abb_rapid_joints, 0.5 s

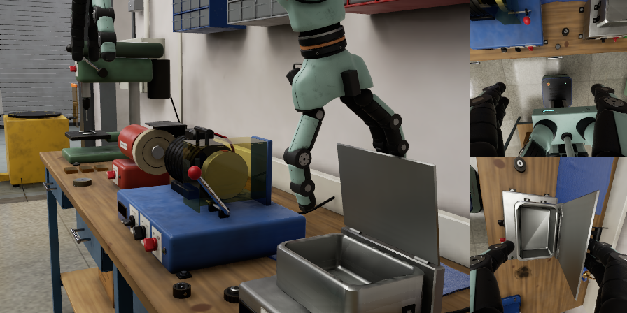R joints -5 41 1 58 -45 79 -14, 788 -260 281, 30 0 -96, 96 0 30, 130, tips 0 -76 176, 15 76 178, -15 76 178. L joints -32 20 -4 73 -57 119 78, 521 108 454, 0 0 -100, 0 -100 0, 152, tips 0 92 177, 15 -91 178, -15 -91 178. Torso joints 524. Camera 325 -810 433, 45 88 -18, 89 -45 1
T_ROB_R: MoveAbsJ [-4.6,41.1,0.8,57.6,-45.3,78.6,-13.7], vmax, fine, tool0;
T_ROB_R: g_MoveTo 130.1;
T_ROB_R: Set_thumb [0.0,-76.2,176.4];
T_ROB_R: Set_index [15.2,76.4,177.8];
T_ROB_R: Set_middle [-15.2,76.3,177.8];
T_ROB_L: MoveAbsJ [-32.3,20.3,-3.6,72.5,-56.9,119.3,77.7], vmax, fine, tool0;
T_ROB_L: g_MoveTo 152.3;
T_ROB_L: Set_thumb [0.0,92.1,176.5];
T_ROB_L: Set_index [15.2,-90.7,178.0];
T_ROB_L: Set_middle [-15.2,-90.7,178.0];
Set_torso [523.9];

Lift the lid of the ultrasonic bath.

T_ROB_R: MoveAbsJ [-5.2,46.7,-0.2,46.4,-46.8,86.6,-19.2], vmax, fine, tool0;
T_ROB_R: g_MoveTo 128.4;
T_ROB_R: Set_thumb [0.0,-76.0,176.1];
T_ROB_R: Set_index [15.2,75.5,177.8];
T_ROB_R: Set_middle [-15.2,74.4,177.8];
T_ROB_L: MoveAbsJ [-32.2,20.5,-3.6,72.4,-56.9,119.5,77.6], vmax, fine, tool0;
